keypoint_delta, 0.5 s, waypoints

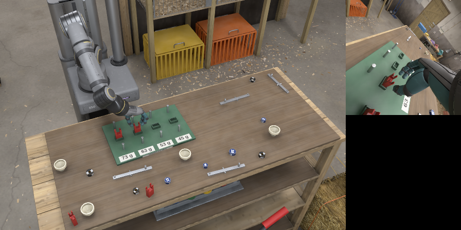R -151 1063 993, 0 100 1, 95 0 32, 29, tips 13 19 105, 20 60 105, 5 60 105. Base. Camera 1160, 0 72 70, 100 1 0

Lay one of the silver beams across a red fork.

R505492404515500531484500465t500510498i499493498m500494498 B500500500
